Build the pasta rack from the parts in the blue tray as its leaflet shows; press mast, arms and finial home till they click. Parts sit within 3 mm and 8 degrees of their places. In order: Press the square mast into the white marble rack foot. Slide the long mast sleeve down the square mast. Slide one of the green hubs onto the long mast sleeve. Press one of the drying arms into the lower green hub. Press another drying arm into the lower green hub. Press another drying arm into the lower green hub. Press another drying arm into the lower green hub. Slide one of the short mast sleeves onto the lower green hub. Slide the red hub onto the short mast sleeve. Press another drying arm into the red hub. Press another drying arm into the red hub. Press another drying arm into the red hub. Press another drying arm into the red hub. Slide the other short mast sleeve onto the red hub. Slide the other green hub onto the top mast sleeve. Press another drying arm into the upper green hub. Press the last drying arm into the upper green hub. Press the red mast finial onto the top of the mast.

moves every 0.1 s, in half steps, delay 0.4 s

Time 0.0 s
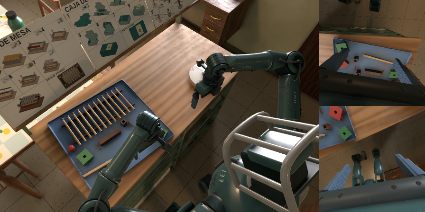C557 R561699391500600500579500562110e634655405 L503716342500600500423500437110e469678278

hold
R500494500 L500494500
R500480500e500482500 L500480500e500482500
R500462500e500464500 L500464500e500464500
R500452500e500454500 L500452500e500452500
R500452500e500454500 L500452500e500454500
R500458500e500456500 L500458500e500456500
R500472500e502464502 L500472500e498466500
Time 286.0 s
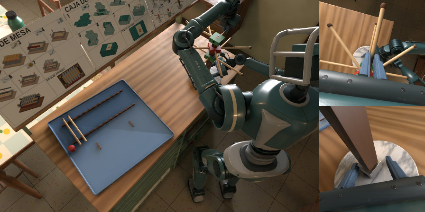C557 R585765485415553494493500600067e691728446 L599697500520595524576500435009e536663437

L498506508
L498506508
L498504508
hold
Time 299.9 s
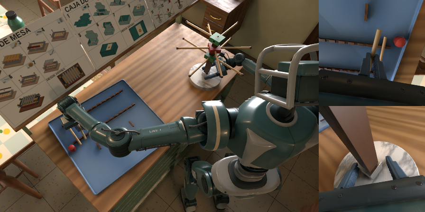C557 R584766485415553493492500600067e673724429 L422752378500600500416500446009e480684334

L540472494498570500500e516504462
L541472498498570500500e517504465
L547472501498572500500e517504467
L550472506500570500500
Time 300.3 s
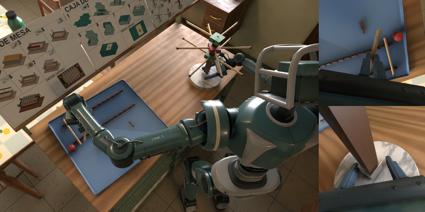C557 R584766485415553493492500600067e673724429 L429746375499600499401499484009e483684325

L555472513500570500500
L559470520500570500500
L564470527500570498500e506498489
L569470532500570498500e503504496
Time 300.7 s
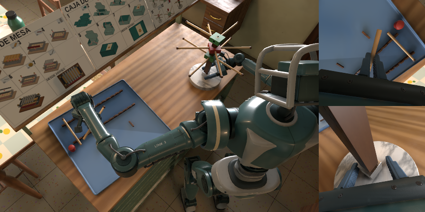C557 R584766485415553493492500600067e673724429 L439738373497600499409498540009e486685317

L573470541500570498500e500506500
L578468548500570498500e494502509
L583470553500572498500e487498524
L588468560501572496500e481496535
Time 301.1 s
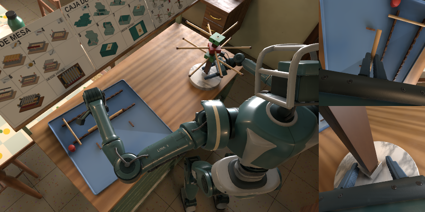C557 R584766485415553493492500600067e673724429 L451732376497600501440498580009e489684312

L591468565499570496500e476496548
L596468570499570496500e470494559
L599468575499570496500e469488573
L601470575499570496500e470490590
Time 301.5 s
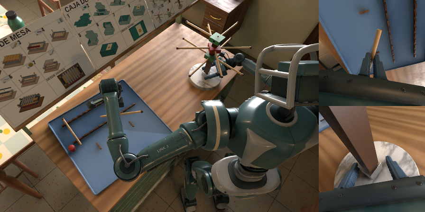C557 R584766485415553493492500600067e673724429 L465726383498600503480497598009e488684314

L600466579499570496500
L599470577498568498500
L599470577498570498500
L599470577498570498500
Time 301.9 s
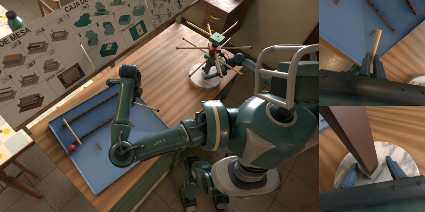C557 R584766485415552493492500600067e673724429 L487718398502600502537497593009e482683326

L598470579496570497500e509470628
L598472579498570498500e522462627
L596474580500570500500e534464625
L594480582500570500500
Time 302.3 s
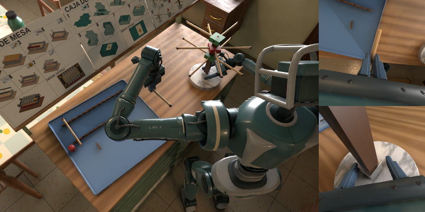C557 R584766485415553493492500600067e673724429 L508711413504600500577497563009e478679349

L591484583500570500500
L591486585502568500500e564470607
L591488585504568501500e569456591
L589488585504568501500e575458582
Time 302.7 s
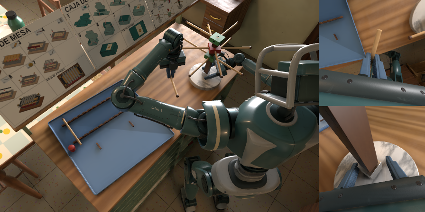C557 R584766485415553493492500600067e673724429 L528704429504600497598497518009e482672376

L585490584504564499500e577474574
L574494578504548499500
L562498569504530499500
L544500556502516500500
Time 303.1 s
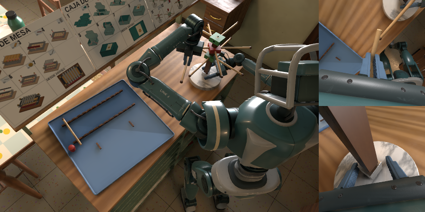C557 R584766485415553493492500600067e673724429 L548700445501600496595498468009e495666399

L530502543
L513504527
hold
hold
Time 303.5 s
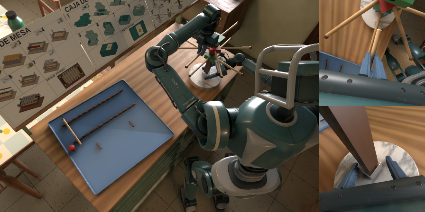C557 R584766485415553493492500600067e673724429 L564698460500600499577499437009e511662413

hold
L499504506
hold
L500504508
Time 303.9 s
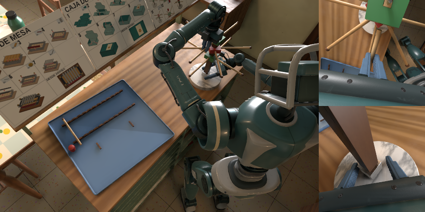C557 R584766485415553493492500600067e673724429 L568698465500600499576500435009e516661416

L504504509
L508506512500498500500
L507506514
L507504516
L505504513
L505504513
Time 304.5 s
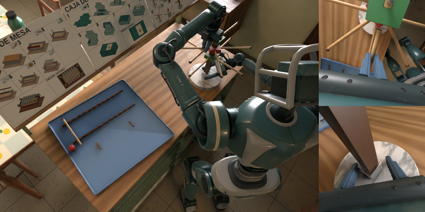C557 R584766485415553493492500600067e673724429 L568698465500600499576500435009e517661416

L505504515
L507504516
L507504514
L507504514
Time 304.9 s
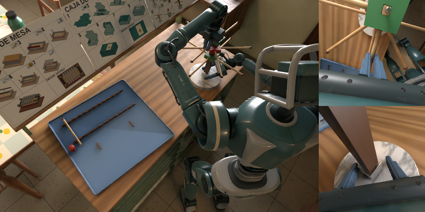C557 R584766485415553493492500600067e673724429 L570698467500600500576500435009e519661418

L505504515
L505504515
L505504513
L507504516
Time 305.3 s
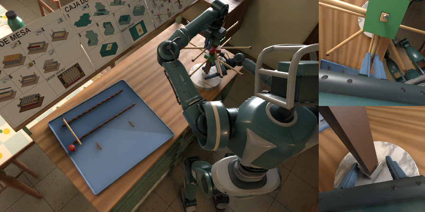C557 R584766485415553493492500600067e673724429 L572698469500600500576500435009e521661419

L511504518500500498500
L500504508500500500500
hold
hold
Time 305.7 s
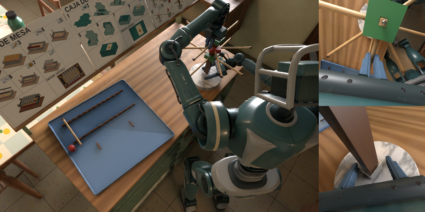C557 R584766485415553493492500600067e673724429 L573698470499600499576500435009e523661420

hold
hold
hold
L505504513501498496500
